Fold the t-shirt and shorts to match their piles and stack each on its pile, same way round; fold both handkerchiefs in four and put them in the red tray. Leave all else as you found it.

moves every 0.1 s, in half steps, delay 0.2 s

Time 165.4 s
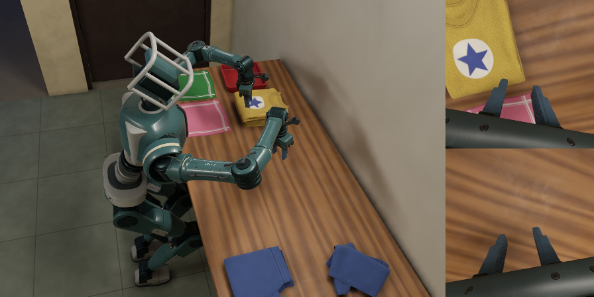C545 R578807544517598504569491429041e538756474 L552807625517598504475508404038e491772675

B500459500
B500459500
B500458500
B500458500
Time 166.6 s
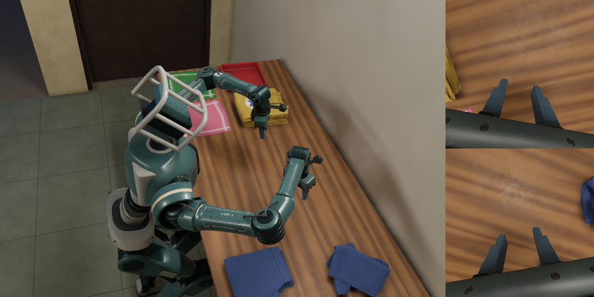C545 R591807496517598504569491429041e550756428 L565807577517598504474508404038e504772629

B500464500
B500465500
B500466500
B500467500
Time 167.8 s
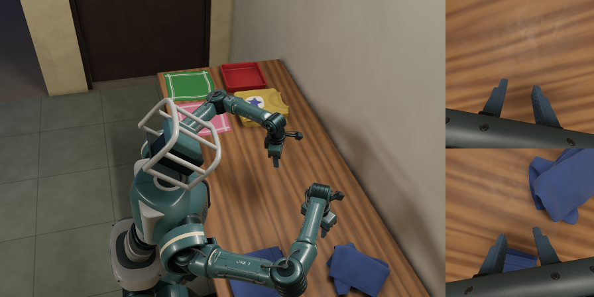C545 R602807457517598504569491429041e561756388 L575807538517598504474508404038e514772589

B500483500
B500486500
B500488500
B500490500
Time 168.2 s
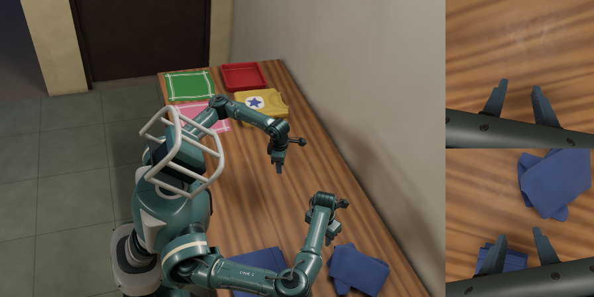C545 R604807449517598504569491429041e563756380 L578807530517598504474509404038e517772581

B500492500
B500494500
hold
hold
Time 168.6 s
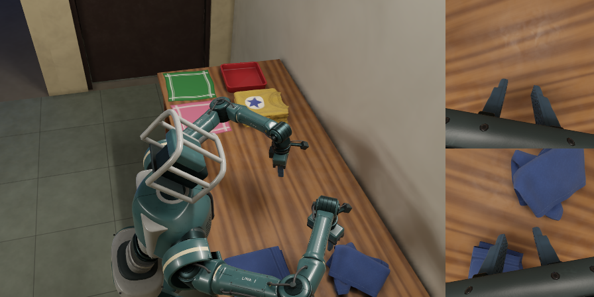C545 R605807445517598504569491429041e564756375 L579807526517598504474508404038e518772577

hold
R528502503500500498503
R556502506503500494506
R576504508503500492500
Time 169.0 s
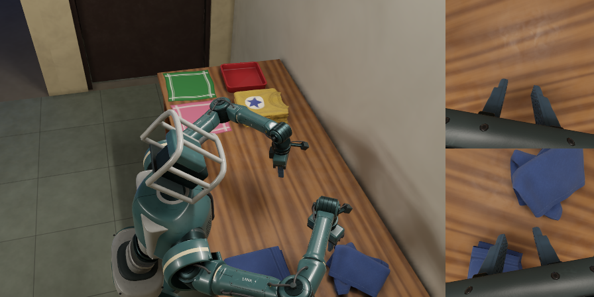C545 R605807445517598504569491429041e565756375 L579807526517598504474508404038e518772576

R579504511503500490503
R572504508501500492500
R558504506501500494500
R536502504501500494500
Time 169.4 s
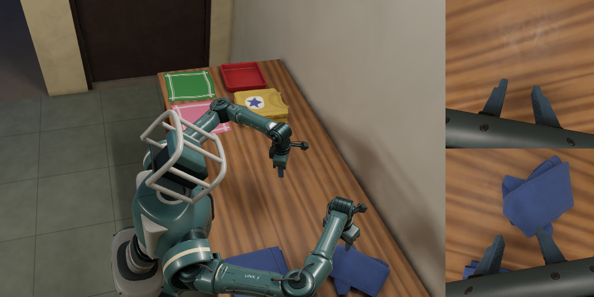C545 R621808447522597506569488428050e568758380 L579807526517598504474508404038e518772576

hold
hold
hold
R491508489502506502500
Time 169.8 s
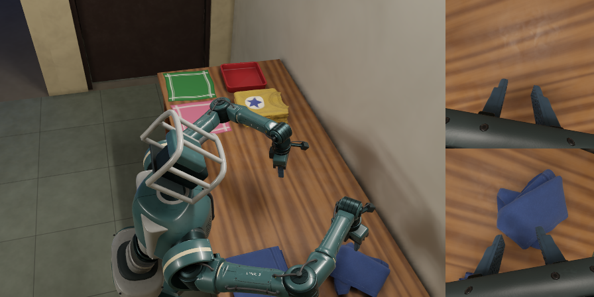C545 R627808447525597506568487428050e569759384 L579807526517598504474508404038e518772576

R483520476501512506505
R474536465503520508500
R470548462503524510507
R474556465503526512500
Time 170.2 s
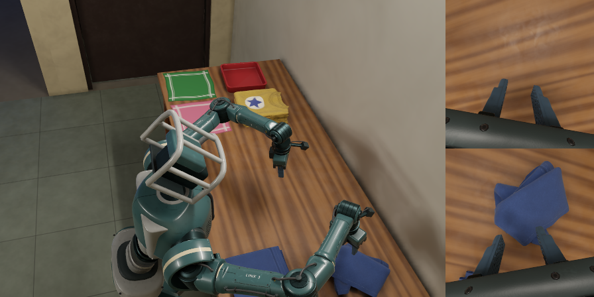C545 R624812443522597505563490423055e568760379 L579807526517598504474508404038e518772576

R479562471503526512500e496516479
R486566480503524510500
R491566487501522508500
R497566492502518504500
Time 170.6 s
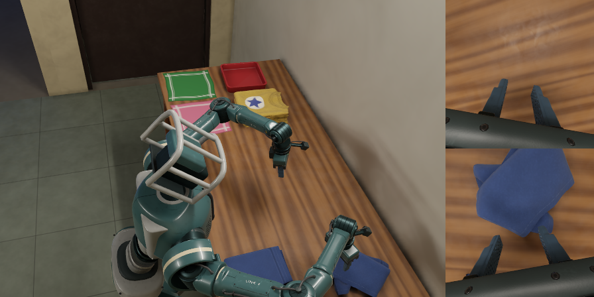C545 R619823437516599504550496413058e567763375 L579807526517598504474508404038e518772576

R500562496502512502503
R500548498502506500500
R500532500500504500500
R500514500
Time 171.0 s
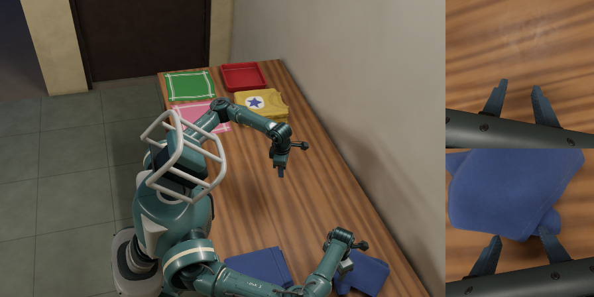C545 R619837436513599504539498408061e568769374 L579807526517598504474508404038e518772576

hold
R500500500500500500497
R500500500500500500496
hold
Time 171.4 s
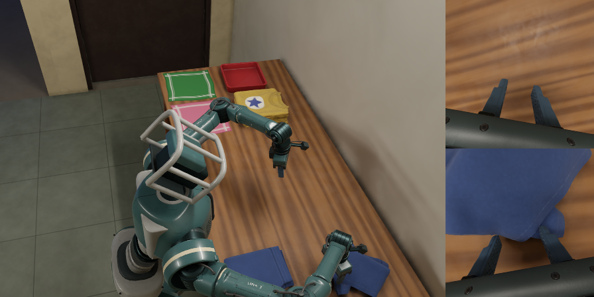C545 R619840436513599503538498408060e569770375 L579807526517598504474508404038e518772576

R500500500500500500503
hold
hold
hold
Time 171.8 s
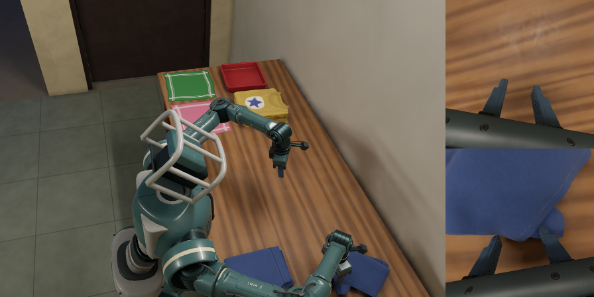C545 R619840436513599503538498408060e569770375 L579807526517598504474508404038e518772576

R500500500500500500492
R502500500500500500490
R504500500500500500490
R504500500500500500490
R502500500500500500490
R502500500500500500490
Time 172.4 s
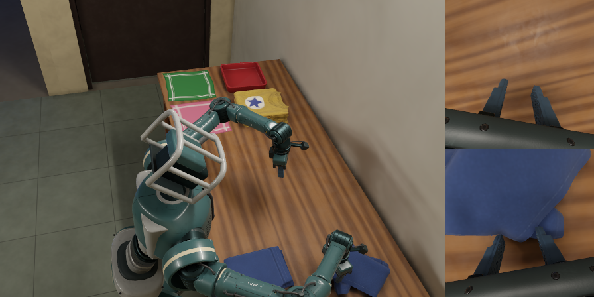C545 R619840436513599503538498408050e569771375 L579807526517598504474508404038e518772576

R504500500500500500490
R504500500500500500490
R502500500500500500490
R502500500500500500490
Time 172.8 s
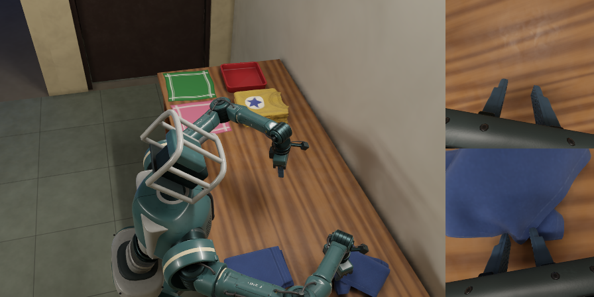C545 R620840436513599503538498408026e569771375 L579807526517598504474508404038e518772576

R504500498500500500492
R504500498500500500492
R504500500500500500494
hold
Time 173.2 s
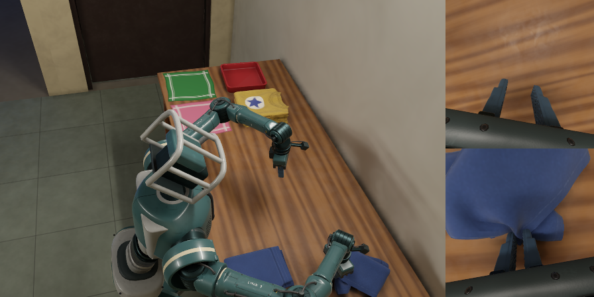C545 R620840436513599503538498408012e569771375 L579807526517598504474508404038e518772576

R502500500
hold
hold
hold
R504490500500500498500
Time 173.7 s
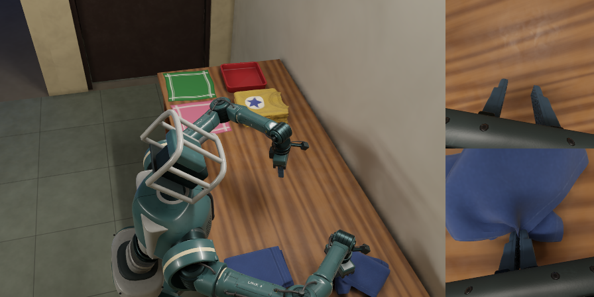C545 R621840436513599503538498408004e569771376 L579807526517598504474508404038e518772576

R508476503502500496500
R514454504503502492500
R518436504503504490500
R521420506503504488500
R521410506504504486500
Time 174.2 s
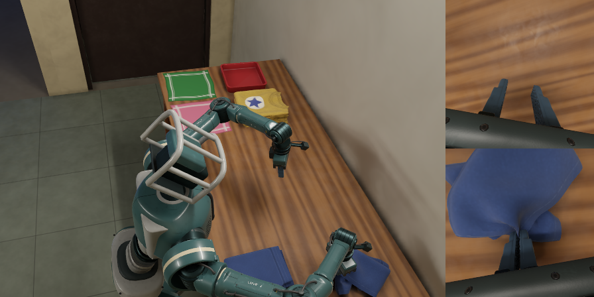C545 R623833436517598505537498407004e568768375 L579807526517598504474508404038e518772576

R519406506506502485500e488460499
R518406504506504485500
R514402504506504485500
R510402503506504483500
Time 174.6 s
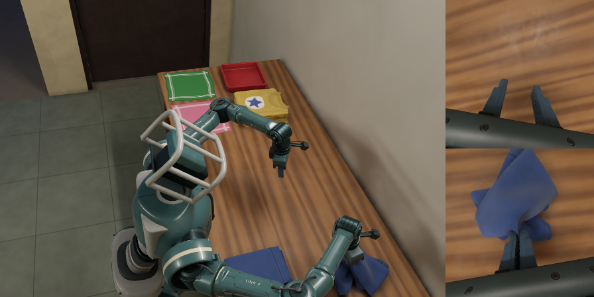C545 R627817437526596507535497406004e567762375 L579807526517598504474508404038e518773576

R506402503506504481500
R504402504508504479500
R503400506509504477500
R503402506509506477500
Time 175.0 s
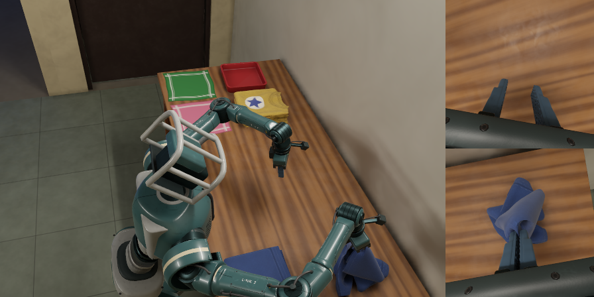C545 R630793438540591511532497405004e563753373 L579807526517598504474508404038e518773576

R503398508509506477500e482464500
R503398508509504477500e482462502
R503398510509504477500
R501400508509504477500
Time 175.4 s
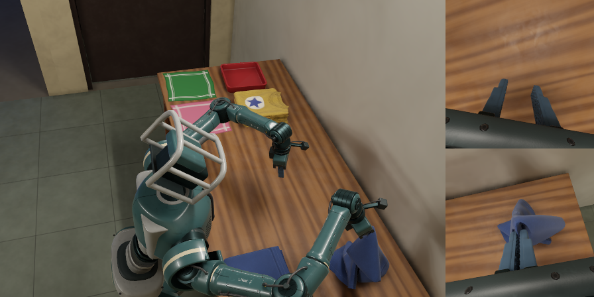C545 R630775439553584514528498404004e560748373 L579807526517598504474508404038e518773576

R499398508509502475500
R497400510509502473500
R495400511507500473500
R491402511507500475500
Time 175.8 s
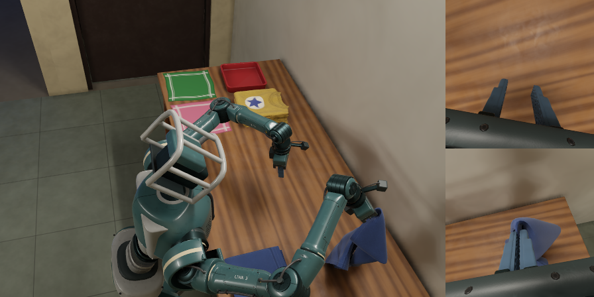C545 R631754441567572517525500403003e557742374 L579807526517598504474508404038e518772576

R489410509507500477500e481472508
R489418509504500478500e481474508
R489430509504500480500e485478506
R491444507504500484500
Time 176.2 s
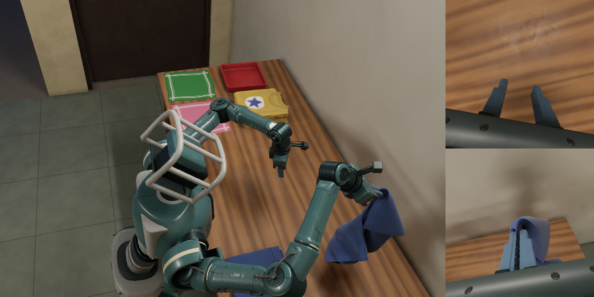C545 R629733443579558521525500403003e553736375 L579807526517598504474508404038e518773576

R493462505503500490500
R496476504503500494500
R498488502500500496500
hold
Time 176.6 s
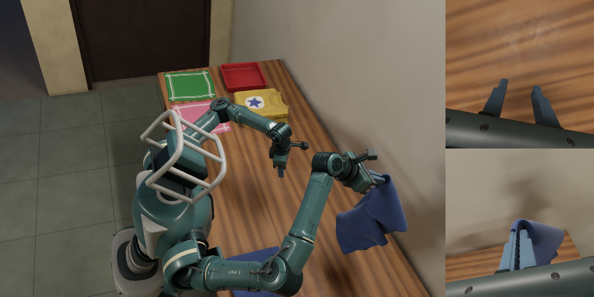C545 R627721445585549522525500403003e551733377 L579807526517598504474508404038e518772576

R500498500500500498500
hold
hold
hold
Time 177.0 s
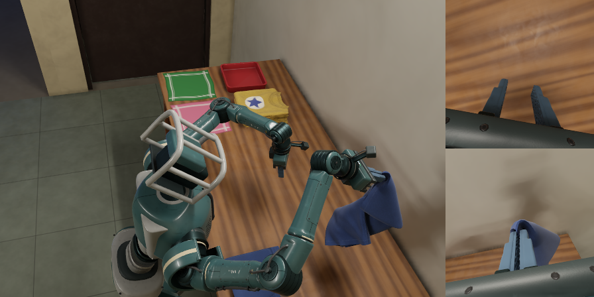C545 R627720445585547522525500403003e551732377 L579807526517598504474508404038e518772576

hold
hold
hold
hold
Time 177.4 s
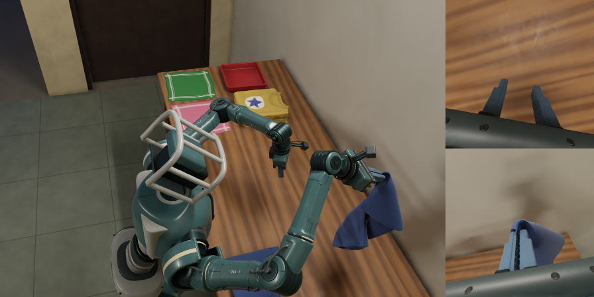C545 R627720445586547522525500403003e551732377 L579807526517598504474508404038e518772576

hold
hold
hold
hold
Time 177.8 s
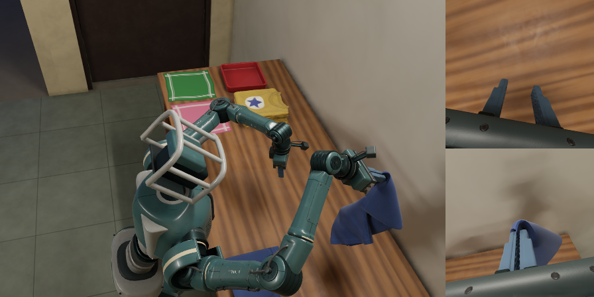C545 R627720445585547522525500403003e551732377 L579807526517598504474508404038e518772576

hold
hold
hold
hold
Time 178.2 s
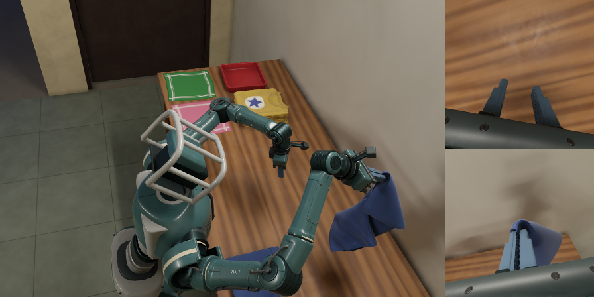C545 R627720445585547522525500403003e551732377 L579807526517598504474508404038e518772576

hold
hold
hold
hold
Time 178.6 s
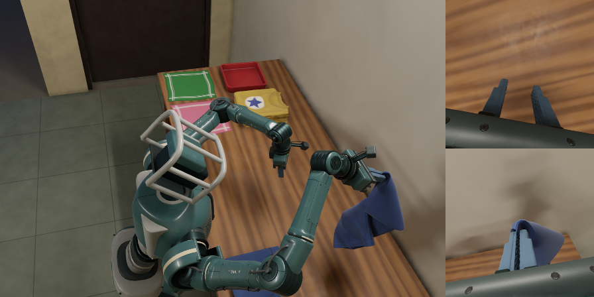C545 R627720445585547522525500403003e551732377 L579807526517598504474508404038e518772576

hold
hold
hold
hold
